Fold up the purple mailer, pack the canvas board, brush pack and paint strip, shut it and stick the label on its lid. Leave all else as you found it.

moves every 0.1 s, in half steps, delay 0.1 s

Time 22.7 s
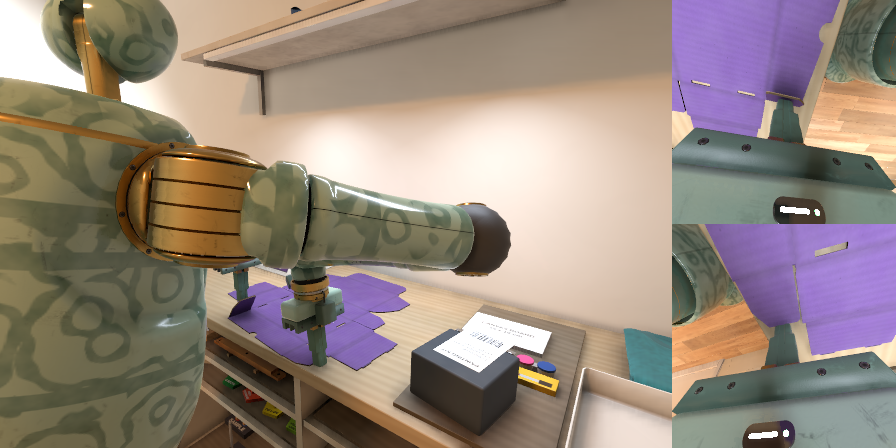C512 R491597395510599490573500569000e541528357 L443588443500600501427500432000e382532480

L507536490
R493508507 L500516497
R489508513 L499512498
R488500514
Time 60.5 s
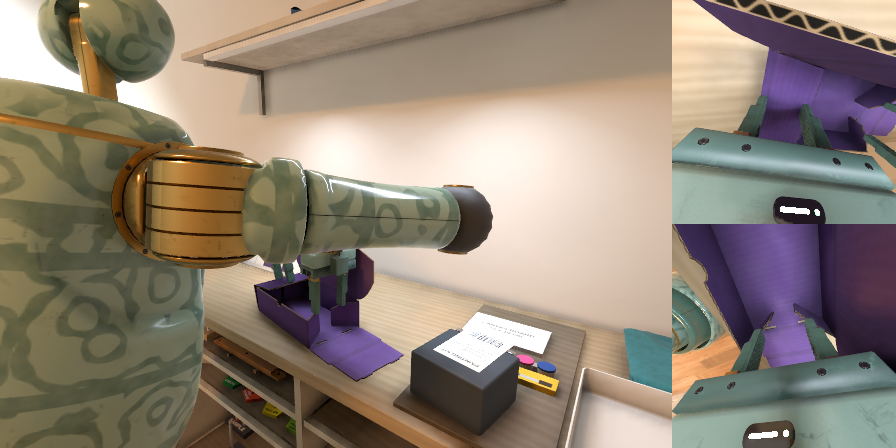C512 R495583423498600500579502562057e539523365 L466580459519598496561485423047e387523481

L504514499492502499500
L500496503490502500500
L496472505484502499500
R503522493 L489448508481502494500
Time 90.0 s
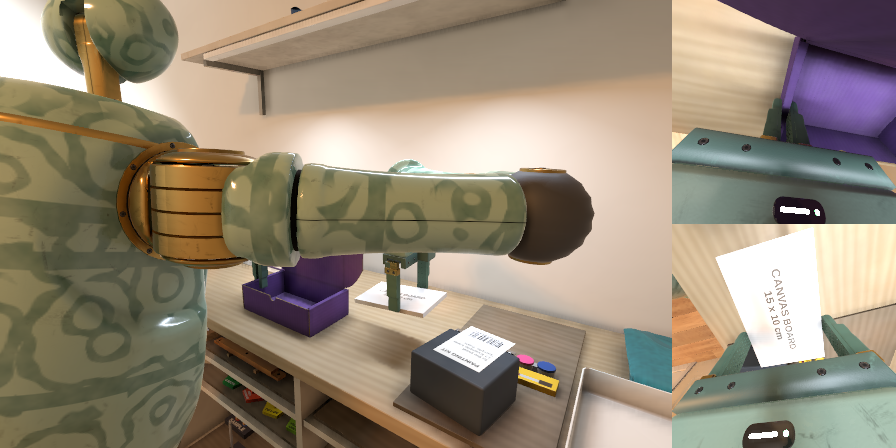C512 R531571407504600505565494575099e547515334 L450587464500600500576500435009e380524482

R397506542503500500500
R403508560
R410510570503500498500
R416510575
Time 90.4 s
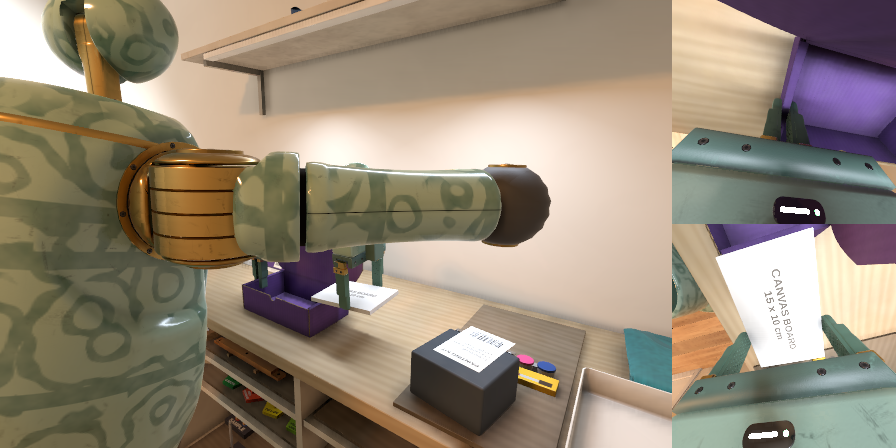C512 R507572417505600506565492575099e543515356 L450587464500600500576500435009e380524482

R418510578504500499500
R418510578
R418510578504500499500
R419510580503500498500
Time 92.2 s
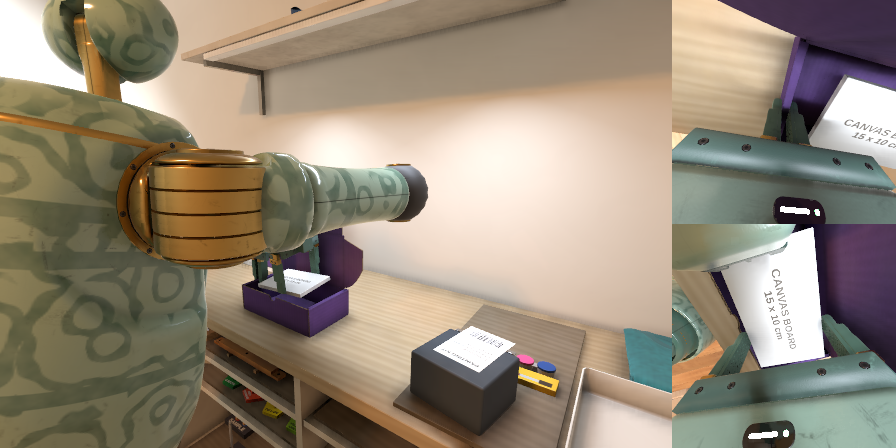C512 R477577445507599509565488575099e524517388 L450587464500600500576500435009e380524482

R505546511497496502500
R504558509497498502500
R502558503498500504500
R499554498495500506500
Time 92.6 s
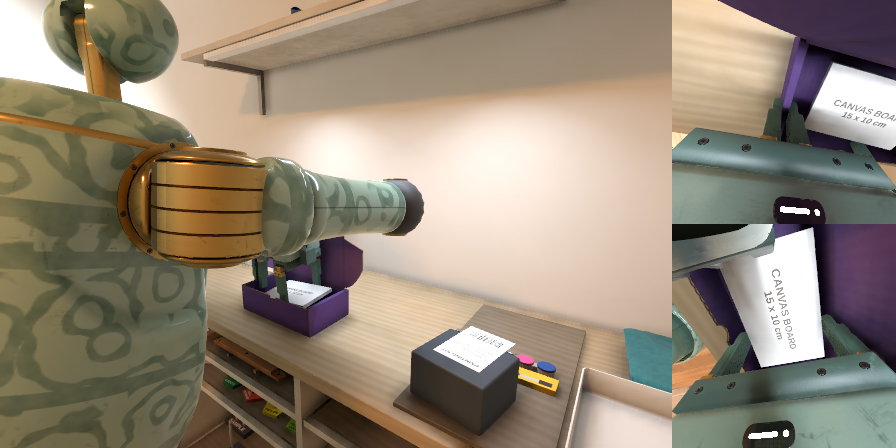C512 R478586447506600507564491576099e522522389 L450587464500600500576500435009e380524482

R498546497491500509500
R497534495493500507500
R498524497495500503500
R498516497
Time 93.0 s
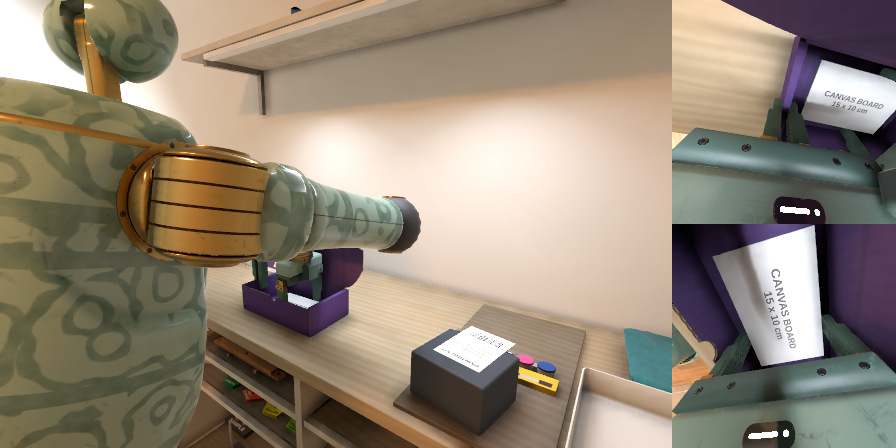C512 R478596446500600501565499576100e521530388 L450587464500600500576500435009e380524482

hold
hold
R499508498500498500510
R499508498500498500503
R500500500
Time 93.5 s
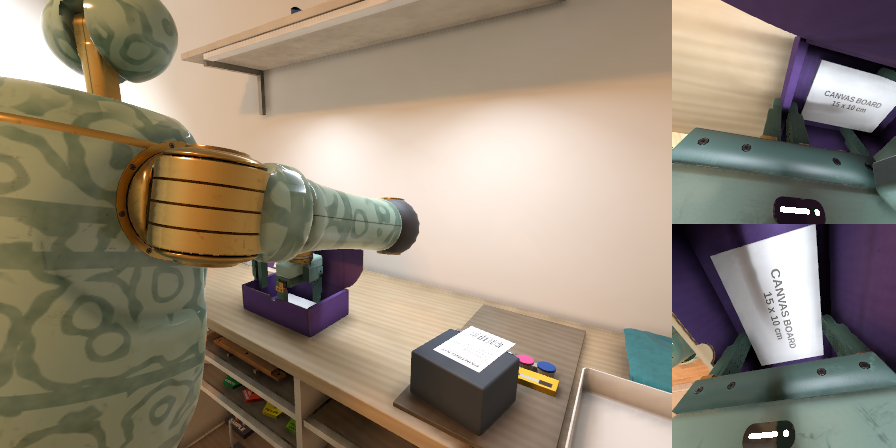C512 R478596446500600501564499576103e521530388 L450587464500600500576500435009e380524482

R500488500502500496500
R501464502507500493500
R501442502510500493500
R502432499510500493500
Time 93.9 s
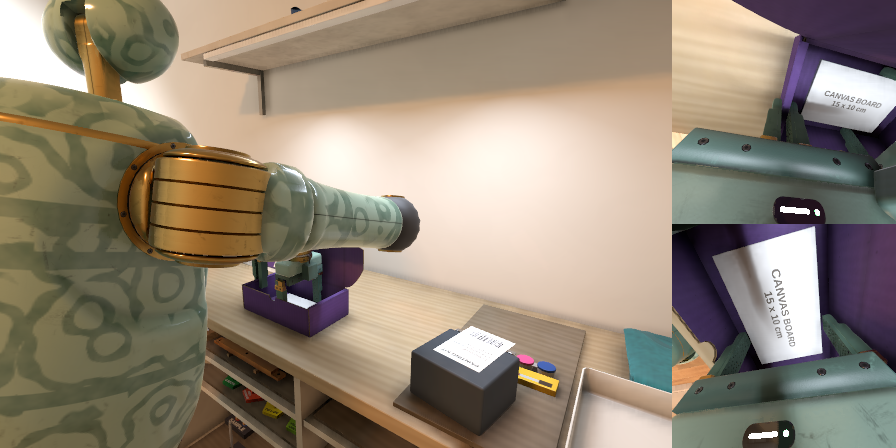C512 R478593446502600503564496577102e521528389 L450587464500600500576500435009e380524482

R499432496509500491500
R509438479
R533448449
R556462428498500501500
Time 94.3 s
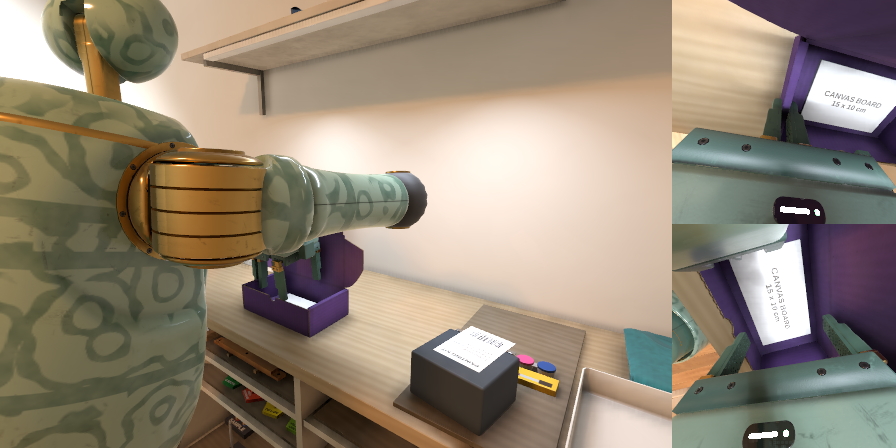C512 R479579445507599509564488576102e524518387 L450587464500600500576500435009e380524482

R573478423497500502500
R580488426495500503500
R582494426
R584494428497500502500
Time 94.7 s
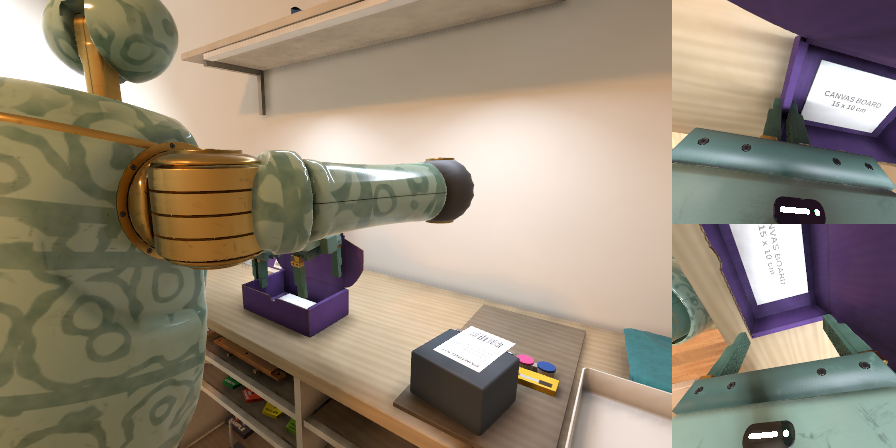C512 R493573430506600508564490576102e537514371 L450587464500600500576500435009e380524482

R585494429
R586494431497502502500
R587496433494502502500
R591498438
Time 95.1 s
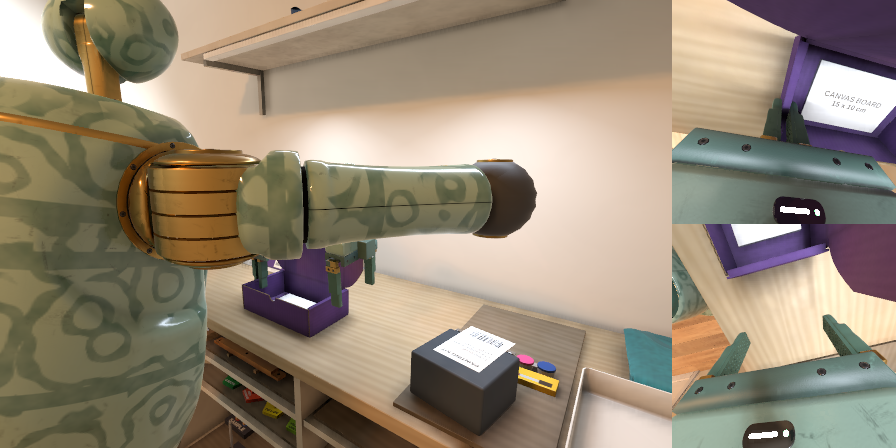C512 R510572415504600507564492576102e545514349 L450587464500600500576500435009e380524482

R594498442497500502500
R594498445
R595500447497500500500
R593500448497500500500
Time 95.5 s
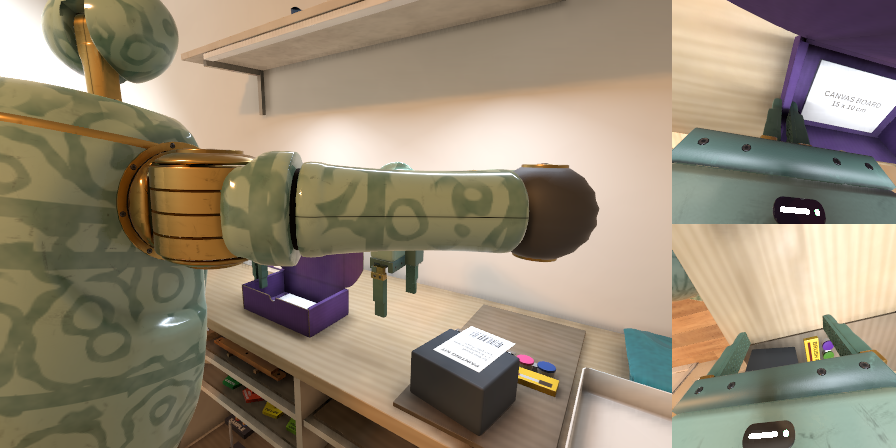C512 R530572403502600505565495576102e547515330 L450587464500600500576500435009e380524482

R595500447497500502500
R595498447
R596498448497502500500
R593500448497502500500
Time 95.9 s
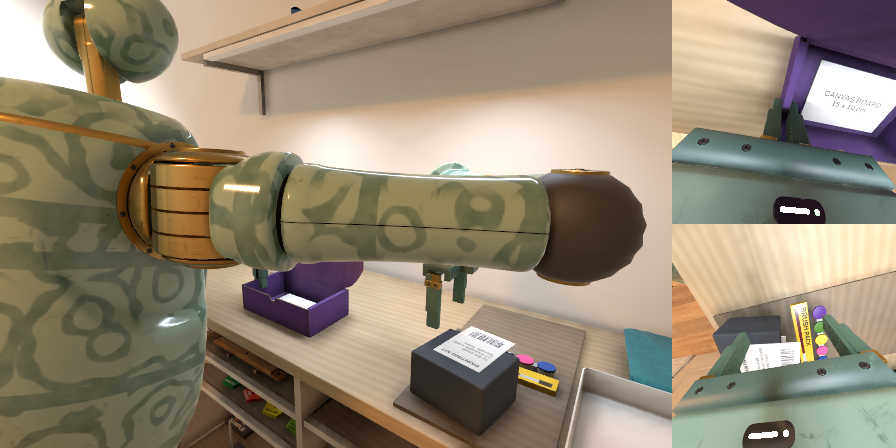C512 R550572392501600503564497576102e546515318 L450587464500600500576500435009e380524482

R594502450497500500500
R596504448497500500500
R593508448497500502500
R572508460
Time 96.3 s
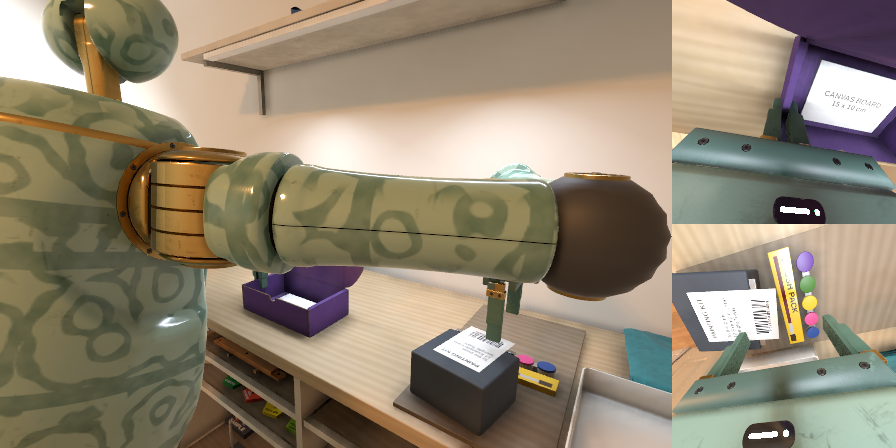C512 R570572381500600501565499576102e544515312 L450587464500600500576500435009e380524482

R535504480
hold
hold
hold
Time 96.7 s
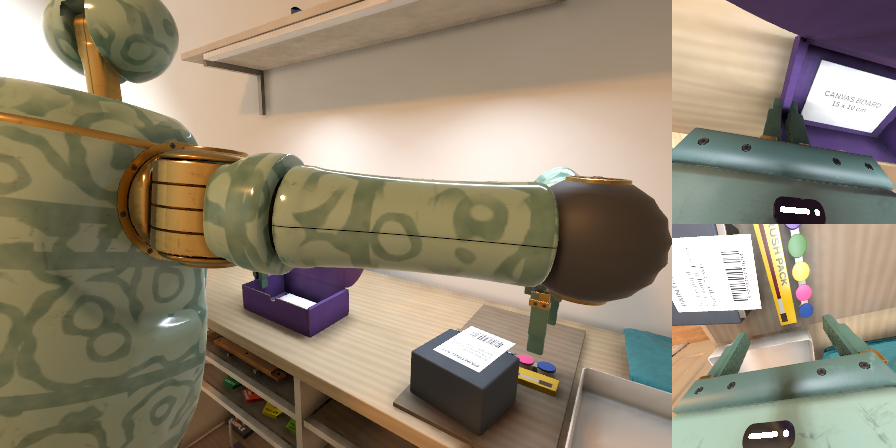C512 R580573375499600500565501576102e544516312 L450587464500600500576500435009e380524482

hold
hold
R500498503
hold
hold
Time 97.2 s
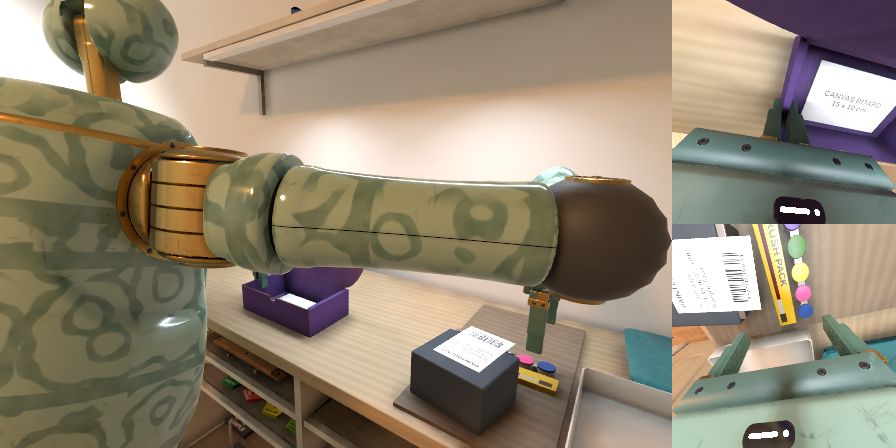C512 R580573375499600500565501576102e544516312 L450587464500600500576500435009e380524482

hold
R499500498500500500460 L500500500500500500524
R497500500500500500460
R497498500500500500460
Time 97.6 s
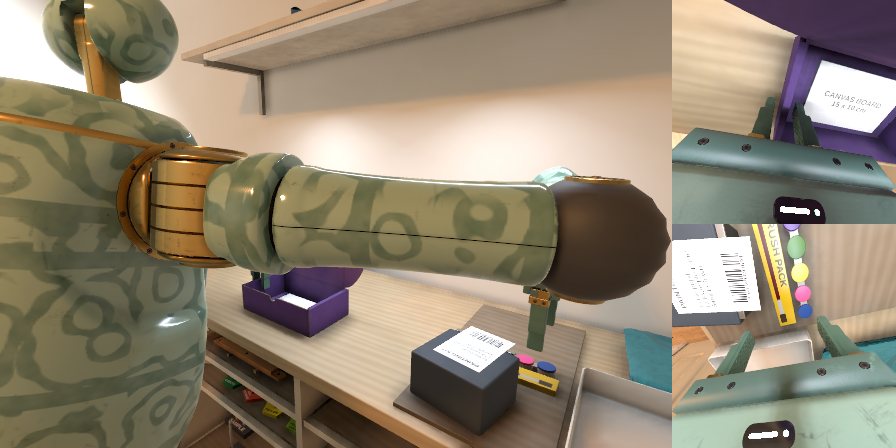C512 R580573376499600500565501576062e544516312 L450587464500600500576500435033e380524482

R500498500500500500460 L499498498
R500498500500500500470
hold
R500508500
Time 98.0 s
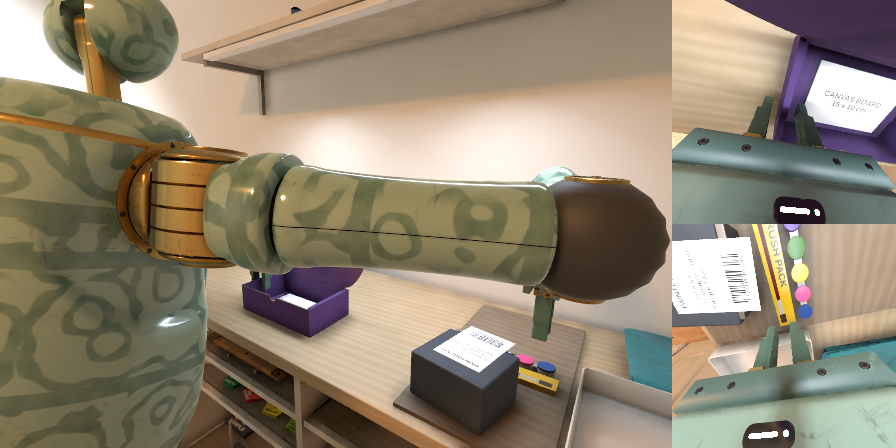C512 R580573376499600500565501576018e545516313 L450587464500600500576500435033e380524482

R501522502
R500540503 L494480499
R498556501 L487448499
R500562500 L483438500500510500500
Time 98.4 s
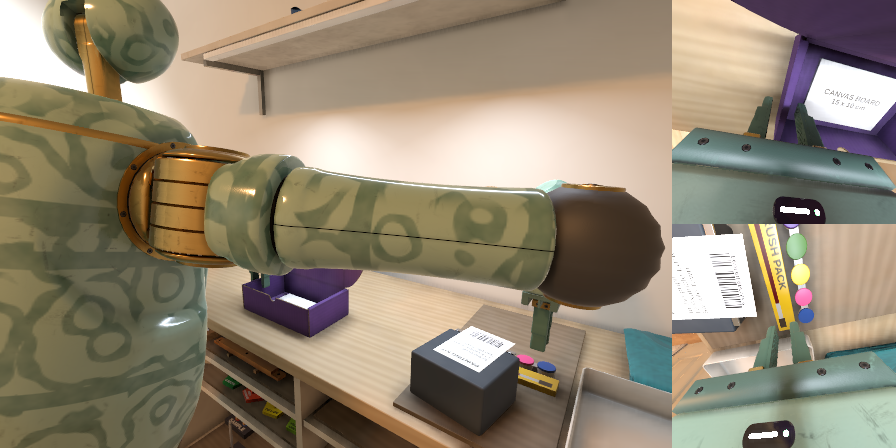C512 R580580376499600500565501576018e545517313 L449584464500600500576500435033e379523482

R499558498 L484460502500524500500
R500546500 L488484504500534500500
R500532500 L487492507500538500500
R499518498 L487494507500540500500
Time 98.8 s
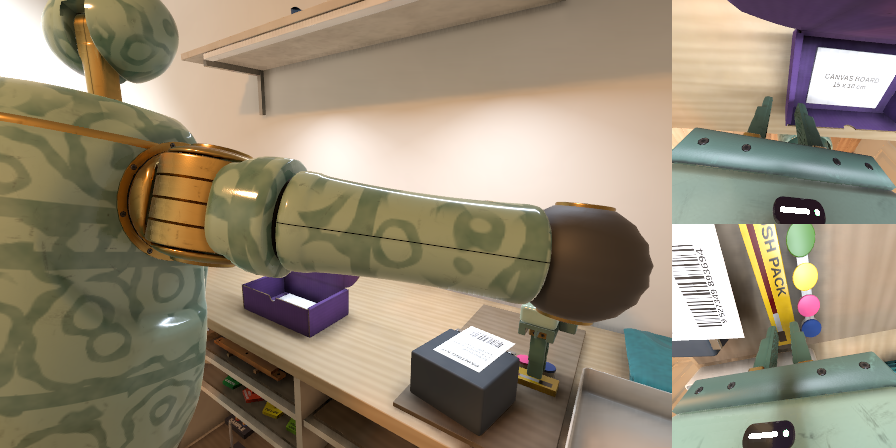C512 R580591376499600500565501576018e545521315 L446577464500600500563500422033e376518483

R499506498 L485494506500540500500
L483494507500538500500
L484496509500538500500
L484496509500538500500
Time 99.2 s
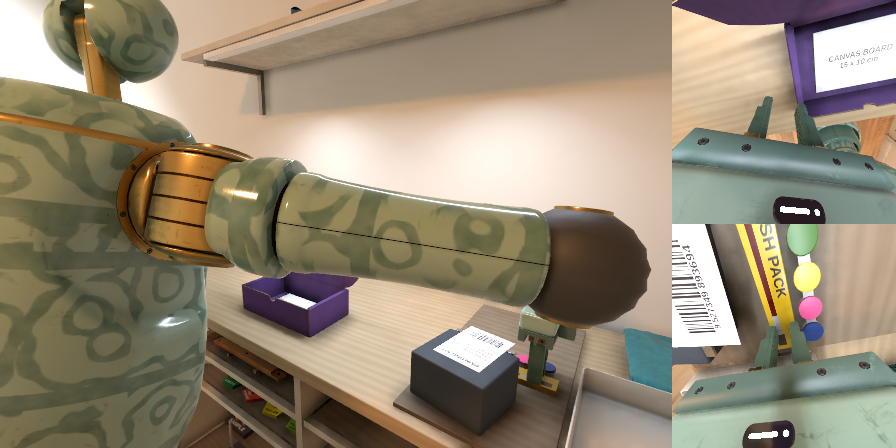C512 R580593376499600500565501576018e545522315 L443575466500600499538499407033e372519483

L484496509501538502500
L486496508501538502500
L487496509500538500500
L488494511500538500500
